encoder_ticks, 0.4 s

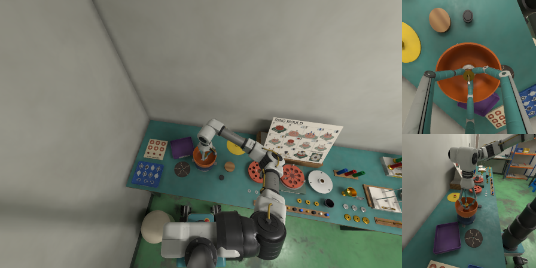R joints 56 28 -68 93 -120 95 135, 478 -31 143, 1 1 -100, -23 97 1, 24, tips 0 -18 199, 16 6 198, -14 13 199. Torso joints 489. Base. Camera 42 -7 1226, 48 0 -88, -1 -100 0
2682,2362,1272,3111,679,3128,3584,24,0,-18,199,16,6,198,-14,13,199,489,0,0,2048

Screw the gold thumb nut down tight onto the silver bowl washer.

2665,2356,1298,3112,664,3144,3737,9,0,-3,194,-9,8,190,-1,-13,190,489,0,0,2048
